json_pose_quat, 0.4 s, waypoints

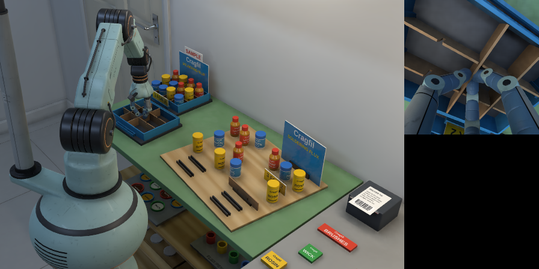R 544 218 46, -5 -5 -100, 33 94 -6, 0, tips 0 -9 147, 6 5 147, -6 5 146. Base. Camera -823 -794 1064, 73 40 -55, 48 -88 0
{"arm": {"position": [0.544, 0.218, 0.046], "rotation": [0.019, -0.170, -0.985, 0.027], "gripper": 0.000, "thumb": [0.000, -0.009, 0.147], "index": [0.006, 0.005, 0.147], "middle": [-0.006, 0.005, 0.146]}, "base": [0.000, 0.000, 0.000]}

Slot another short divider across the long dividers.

{"arm": {"position": [0.544, 0.218, 0.045], "gripper": 0.005, "thumb": [0.000, -0.014, 0.146], "index": [0.011, 0.006, 0.145], "middle": [-0.011, 0.006, 0.145]}}
